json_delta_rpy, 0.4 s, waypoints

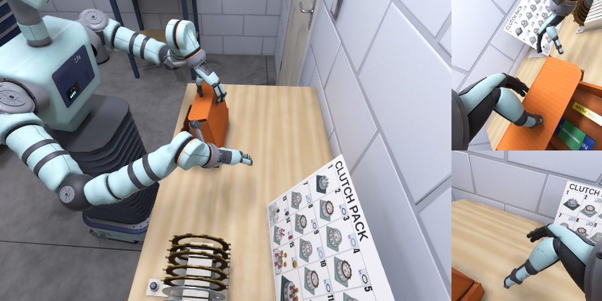R 668 -176 143, -1 53 -85, 100 1 0, 81, tips 13 -10 103, 18 89 104, 3 89 105. L 564 -3 220, -5 2 -100, -95 32 6, 52, tips 12 -8 104, 18 -72 105, 3 -72 105. Base. Camera 737 -638 745, -12 63 -77, 98 17 -1

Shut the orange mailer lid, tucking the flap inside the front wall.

{"right": {"position": {"x": 0.0, "y": 0.2, "z": -0.2}, "thumb": {"thumb_x": 0.1, "thumb_y": 0.0, "thumb_z": 0.1}, "index": {"index_x": -0.3, "index_y": -0.6, "index_z": 0.3}, "middle": {"middle_x": 0.0, "middle_y": 0.2, "middle_z": 0.0}}, "left": {"position": {"x": -46.4, "y": -2.0, "z": -26.0}, "rotation": {"roll": -1.5, "pitch": -4.8, "yaw": 0.1}, "grip": 0.66, "thumb": {"thumb_x": 1.2, "thumb_y": 2.0, "thumb_z": 0.2}, "index": {"index_x": -0.1, "index_y": -1.7, "index_z": 0.0}, "middle": {"middle_x": 0.0, "middle_y": -1.4, "middle_z": 0.0}}, "base": {"forward": -0.1, "left": -0.1, "turn_left": 0.0}}
